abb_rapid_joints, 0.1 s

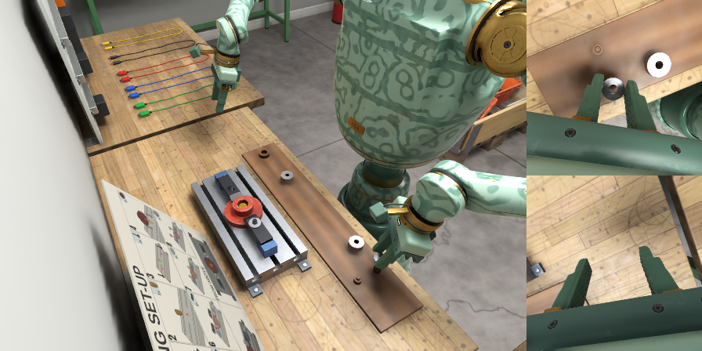R joints 53 71 -65 129 84 -97 -80, 392 -320 128, 30 -7 -95, -22 -98 0, 59. L joints 15 79 -46 137 68 -69 -136, 305 288 66, 26 -18 -95, -57 -82 0, 26. Torso joints 424. Base. Camera 694 545 688, -33 -65 -69, -88 48 -3
T_ROB_R: MoveAbsJ [52.7,71.2,-65.1,129.3,84.2,-96.6,-80.3], vmax, fine, tool0;
T_ROB_R: g_MoveTo 58.7;
T_ROB_L: MoveAbsJ [15.1,78.7,-46.1,136.9,67.5,-69.3,-136.0], vmax, fine, tool0;
T_ROB_L: g_MoveTo 26.5;
Set_torso [423.5];
Set_base [0.0,0.0,0.0];

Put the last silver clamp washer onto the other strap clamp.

T_ROB_R: MoveAbsJ [52.8,71.2,-65.1,129.3,84.2,-96.6,-80.4], vmax, fine, tool0;
T_ROB_L: MoveAbsJ [20.4,79.4,-43.5,138.5,76.7,-74.7,-135.3], vmax, fine, tool0;
T_ROB_L: g_MoveTo 0.0;
Set_base [0.0,-0.1,0.0];
